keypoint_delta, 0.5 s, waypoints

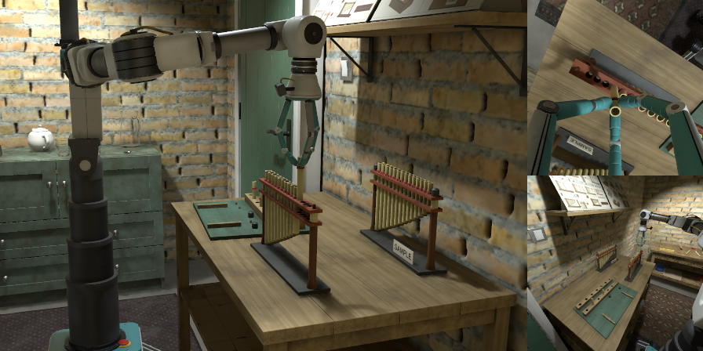R 88 239 1330, -2 100 2, -32 -2 95, 10, tips 0 -11 199, 9 5 199, -10 6 199. Base. Camera 1333, 0 20 98, 100 -1 0

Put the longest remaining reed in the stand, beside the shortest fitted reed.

R500525500497500509503500491t500508497i488493495m512493495 B500499500
